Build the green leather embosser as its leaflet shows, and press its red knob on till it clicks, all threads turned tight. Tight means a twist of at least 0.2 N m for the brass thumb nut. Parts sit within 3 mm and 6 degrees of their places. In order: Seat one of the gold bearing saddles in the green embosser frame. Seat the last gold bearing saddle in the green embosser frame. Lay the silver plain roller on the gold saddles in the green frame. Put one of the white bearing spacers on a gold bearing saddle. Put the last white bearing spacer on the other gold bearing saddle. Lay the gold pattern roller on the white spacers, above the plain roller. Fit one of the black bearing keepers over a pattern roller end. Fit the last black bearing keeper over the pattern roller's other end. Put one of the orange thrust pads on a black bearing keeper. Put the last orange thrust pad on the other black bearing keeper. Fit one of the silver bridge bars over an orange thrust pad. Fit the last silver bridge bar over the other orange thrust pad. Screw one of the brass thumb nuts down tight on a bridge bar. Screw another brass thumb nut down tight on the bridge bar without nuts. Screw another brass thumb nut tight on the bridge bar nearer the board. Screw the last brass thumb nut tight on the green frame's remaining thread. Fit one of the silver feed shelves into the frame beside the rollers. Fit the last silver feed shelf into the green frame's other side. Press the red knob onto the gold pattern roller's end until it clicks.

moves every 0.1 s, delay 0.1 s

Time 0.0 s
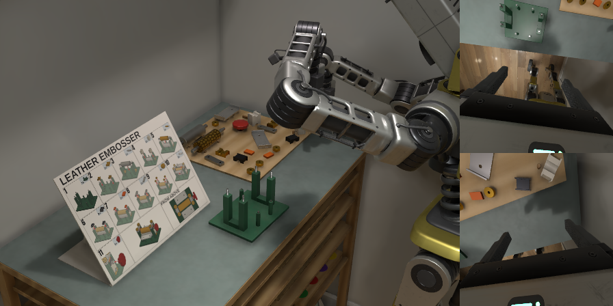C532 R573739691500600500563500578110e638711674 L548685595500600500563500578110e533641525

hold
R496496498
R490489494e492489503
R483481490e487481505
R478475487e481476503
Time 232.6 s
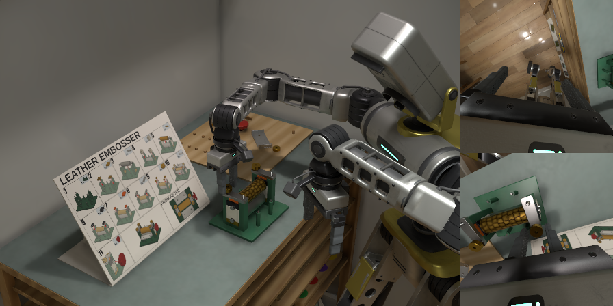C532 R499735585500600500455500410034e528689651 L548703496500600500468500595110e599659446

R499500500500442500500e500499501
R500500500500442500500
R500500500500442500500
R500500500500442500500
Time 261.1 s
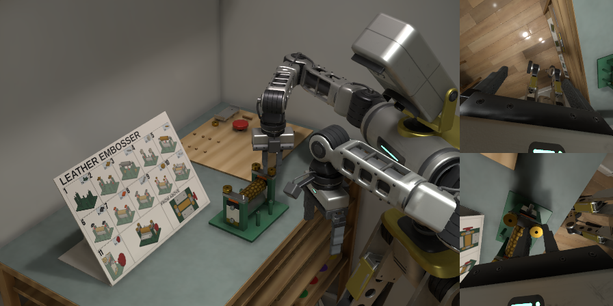C532 R530735606500600500600500505029e551686675 L548703496500600500468500595110e599659446

R499501500500500500500
hold
R501500500500496500500
R500500500500476500500
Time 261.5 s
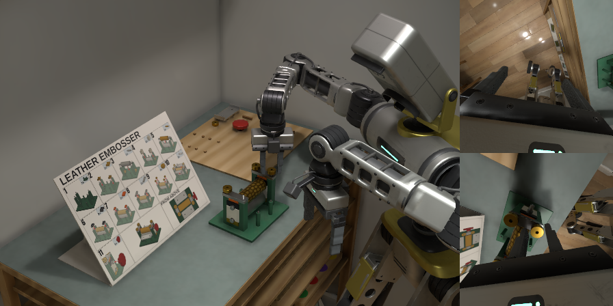C532 R530735606500600500600500508034e551686675 L548703496500600500468500595110e599659446

R500500500500454500500
R500500500500444500500
R500500500500442500500
R500500500500442500500
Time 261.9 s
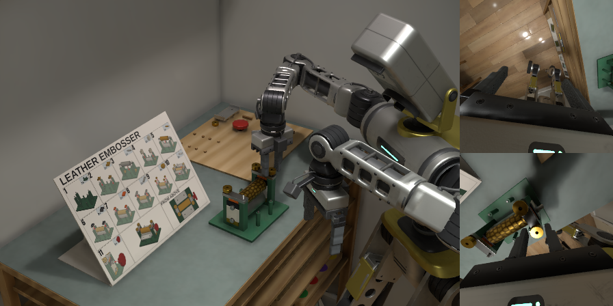C532 R530735606500600500566500575034e551687675 L548703496500600500468500595110e599659446

R500500500500442500500
R500500500500442500500e501497499
R500500500500442500500
R500500500500442500500
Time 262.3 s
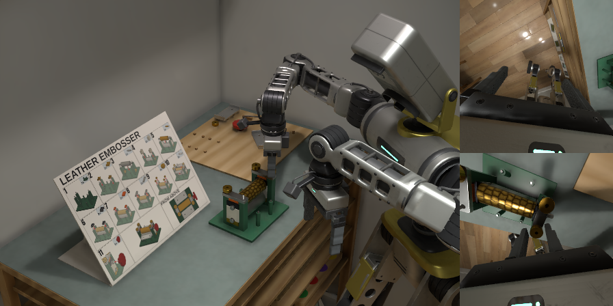C532 R530735606500600500484500599034e551687675 L548703496500600500468500595110e599659446

R500500500500442500500
R500500500500442500500
R500500500500442500500
R500500500500442500500
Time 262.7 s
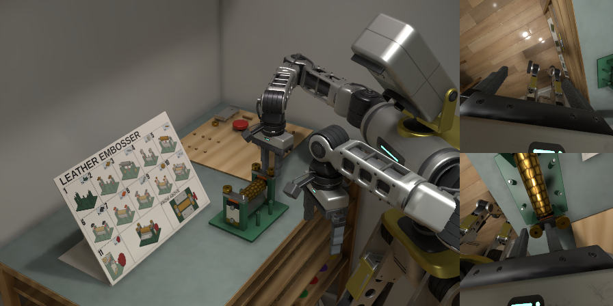C532 R530735606500600500414500551034e551687675 L548703496500600500468500595110e599659446

R500500500501442500500
R500500500500442500500e500498499
R500500500500442500500
R500500500500442500500
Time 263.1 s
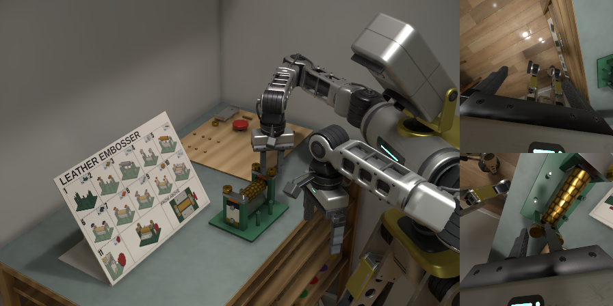C532 R530735606500600500406500466034e551687675 L548703496500600500468500595110e599659446

R500501500500442500500
R500500500500442500500
R500500500500442500500
R500500500500442500500e501498500
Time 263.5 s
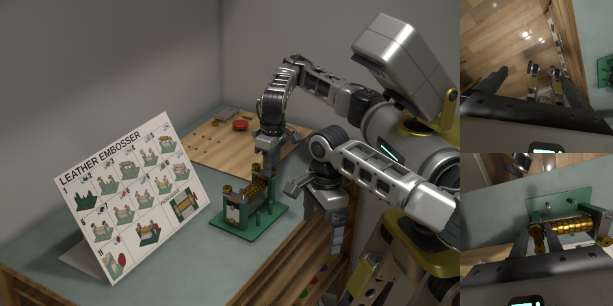C532 R530735606500600500466500406034e551688675 L548703496500600500468500595110e599659446

R500500500500442500500
R500500500500442500500
R500500500500442500500
R500500500499443500500
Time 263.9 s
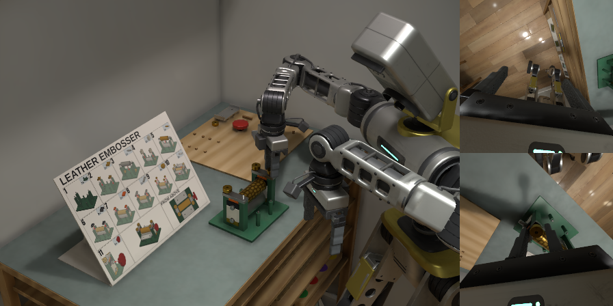C532 R530735606500600500551500414034e551688675 L548703496500600500468500595110e599659446

R500500500499447500500
R500500500500466500500
R500500500500488500466
hold
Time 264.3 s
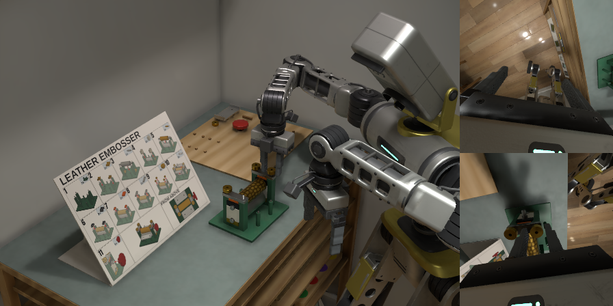C532 R530735606500600500587500451026e551688675 L548703496500600500468500595110e599659446

hold
hold
R499500500500504500500
R499500500500524500500
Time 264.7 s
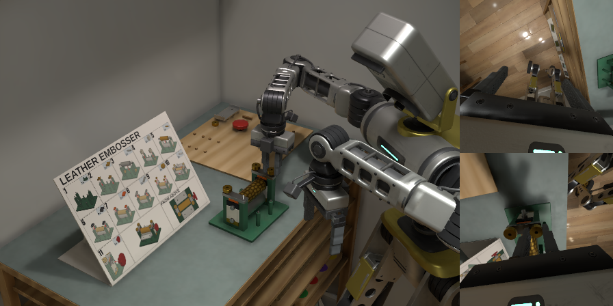C532 R530735606500600500586500449024e551688675 L548703496500600500468500595110e599659446

R499500500500546500500e500496500 Le500500501
R499500500500556500500
R500500500500558500500
R500500500500558500500
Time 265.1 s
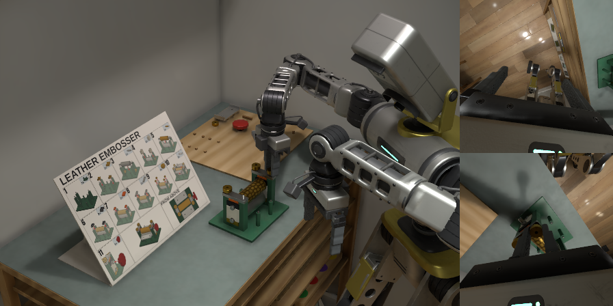C532 R530735606500600500525500403024e551687675 L548703496500600500468500595110e599659446

R500500500500558500500
R500500500500558500500
R500500500500558500500
R500500500500558500500
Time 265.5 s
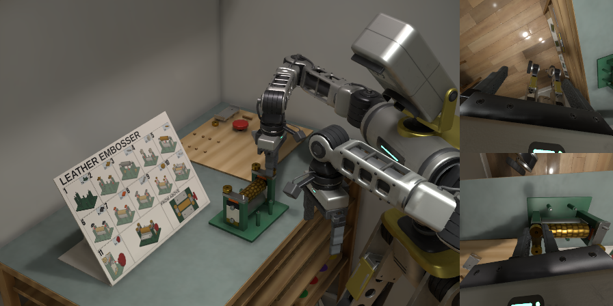C532 R530735606500600500442500419024e551688675 L548703496500600500468500595110e599659446

R499500500500558500500e499497499 Le500501500
R499500500500559500500
R499500499500559500500
R499500499500558500500
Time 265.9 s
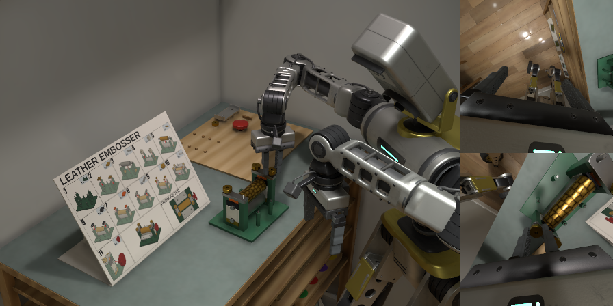C532 R530735606500600500400500494024e551687675 L548703496500600500468500595110e599659446

R499500499500558500500
R499500499500558500500
R499500500500558500500
R499500500500558500500e501498500
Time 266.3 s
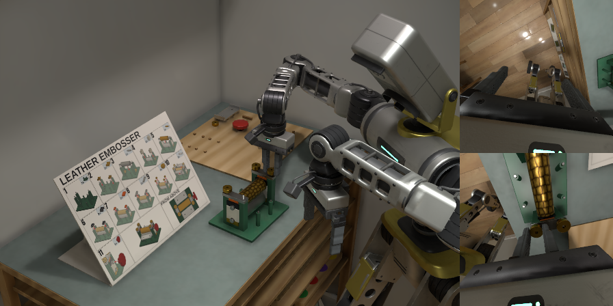C532 R530735606500600500431500573024e551688675 L548703496500600500468500595110e599659446

R499500500500558500500
R499500500500558500500
R499500500500558500500
R499500500500558500500
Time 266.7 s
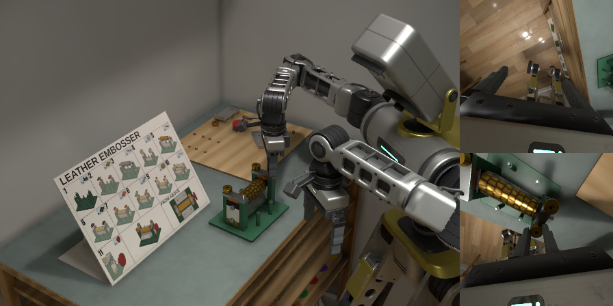C532 R530735606500600500512500599024e551687675 L548703496500600500468500595110e599659446

R499500500500559501500e501498500
R499500500500559501500
R499500500500558500500
R499500500500558500500
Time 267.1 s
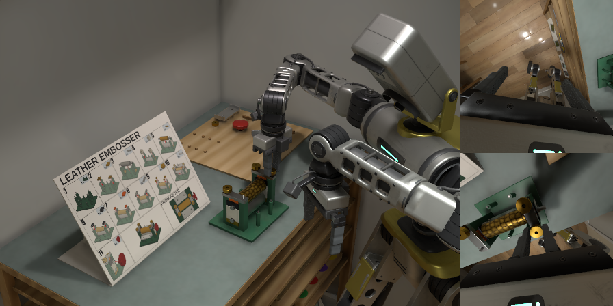C532 R530736606500600500584500554024e551687675 L548703496500600500468500595110e599659446

R499500500500554500500
R499500500500534500500
hold
hold
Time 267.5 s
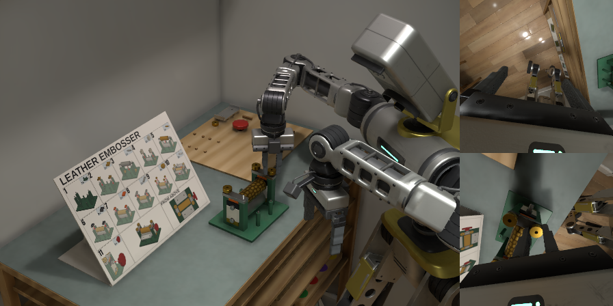C532 R530736606500600500600500504024e551687675 L548703496500600500468500595110e599659446

R499500500500500500500
hold
R499500500500500500510
hold
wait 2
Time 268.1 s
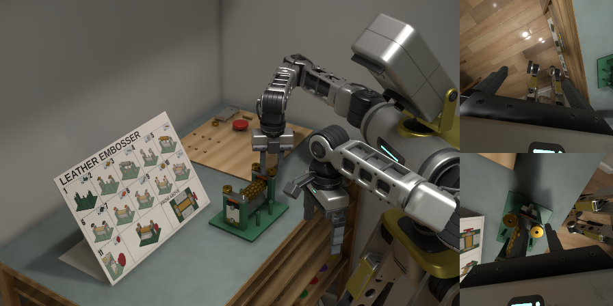C532 R529736606500600500600500504034e551687675 L548703496500600500468500595110e599659446

R501500500500495500500
R500500500500475500500e501497500
R500500501500454500500
R500500500500444500500
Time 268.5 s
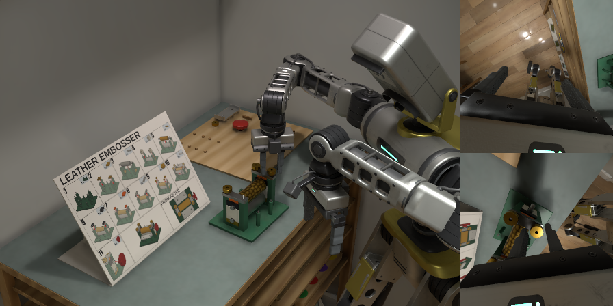C532 R529735606500600500596500529034e551687675 L548703496500600500468500595110e599659446

R500500500500442500500
R500500500500442500500
R500500500500442500500
R500500500500441500500
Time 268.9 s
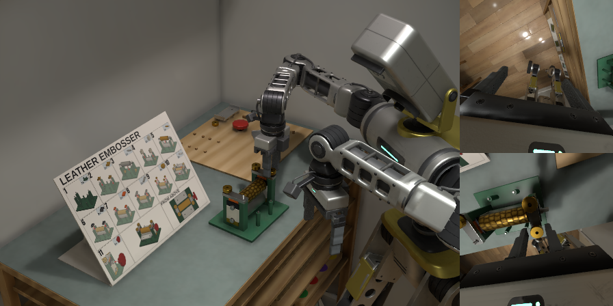C532 R530736606500600500539500592034e551687675 L548703496500600500468500595110e599659446

R500500500500442500500e501498500
R500500500500442500500
R500499500500442500500
R500500500500442500500
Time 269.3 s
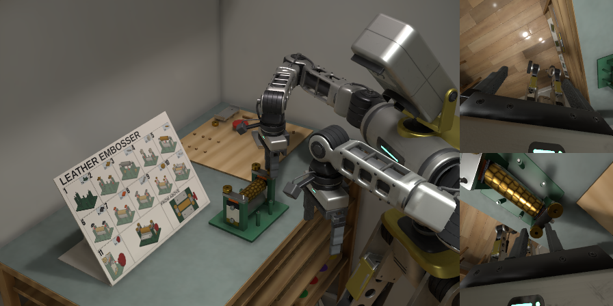C532 R530735606500600500453500588034e551687675 L548703496500600500468500595110e599659446

R500500500500442500500
R500499500500442500500
R500500500500442500500e501498500
R500500500500442500500
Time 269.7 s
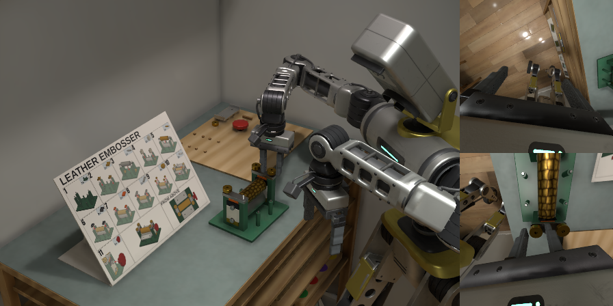C532 R530735606500600500402500520034e551687675 L548703496500600500468500595110e599659446

R500499500500442500500
R500500500500442500500
R500500500500442500500
R500500500500441500500
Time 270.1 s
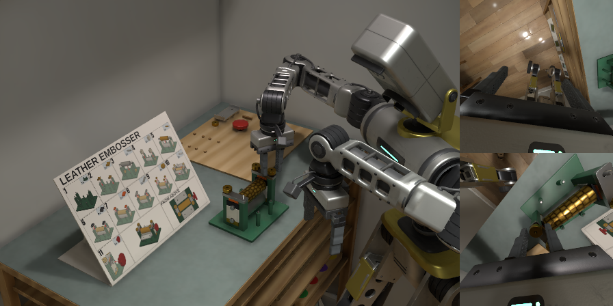C532 R530735606500600500422500438034e551688675 L548703496500600500468500595110e599659446

R500500500500441500500
R500500500500442500500e501497500
R500500500500442500500
R500500500499442500500
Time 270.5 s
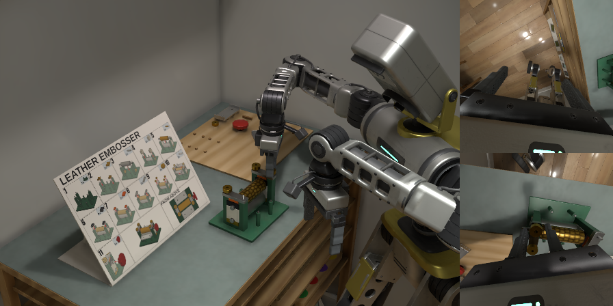C532 R530735606500600500499500400034e551687675 L548703496500600500468500595110e599659446

R500500500499442500500
R500500500500442500500
R500500500500446500500
R500500500500466500500
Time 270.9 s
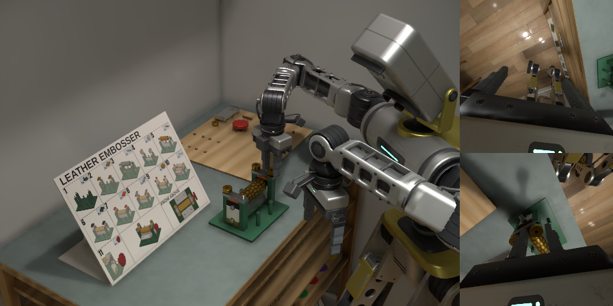C532 R530735606500600500576500435034e551688675 L548703496500600500468500595110e599659446

R500500500500488500466
R500500500
hold
hold
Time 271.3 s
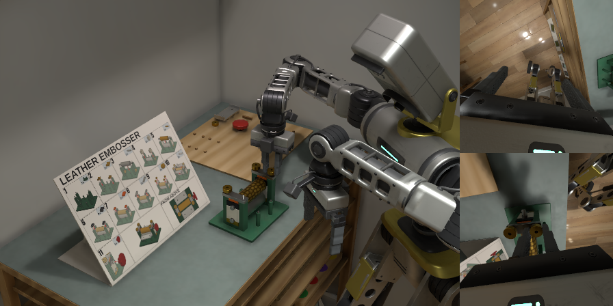C532 R530735606500600500588500452024e551688675 L548703496500600500468500595110e599659446

R499500500500505500500
R499500500500525500500
R499500500500546501500e502496500
R500500500500556501500
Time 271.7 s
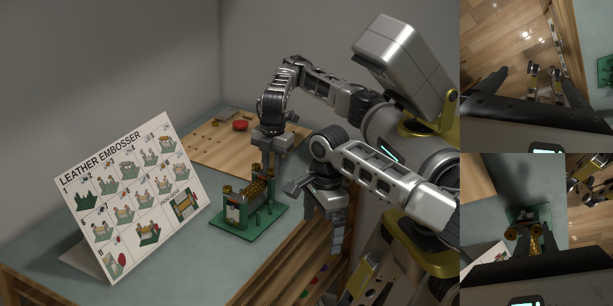C532 R530735606500600500572500431024e551687675 L548703496500600500468500595110e599659446

R500500500500558500500
R500500500500558500500
R500500500500558500500
R500500500500558500500
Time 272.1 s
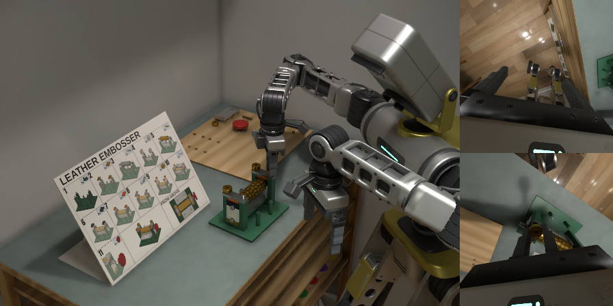C532 R530735606500600500493500400024e551687675 L548703496500600500468500595110e599659446

R500500500500558500500
R500500500500558500500
R500500500500558500500
R500500499500558500500e500497499
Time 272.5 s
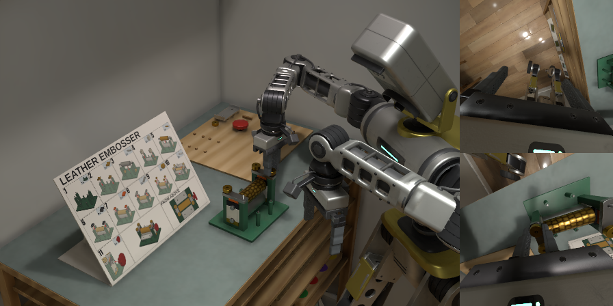C532 R530735606500600500419500441024e551688675 L548703496500600500468500595110e599659446

R499500499500558500500
R499500499500558500500
R499500499500559500500
R499500499500558500500
